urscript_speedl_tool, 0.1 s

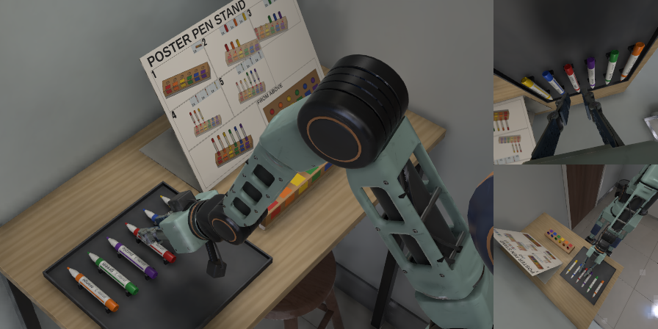R -158 995 807, -53 70 48, -68 -1 -74, 28. Camera 1067, 0 72 70, 100 0 0

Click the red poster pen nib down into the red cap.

speedl(in_tool([0.000, 0.000, 0.000, 0.00, 0.00, 0.00]), a=5)
rq_move(203)
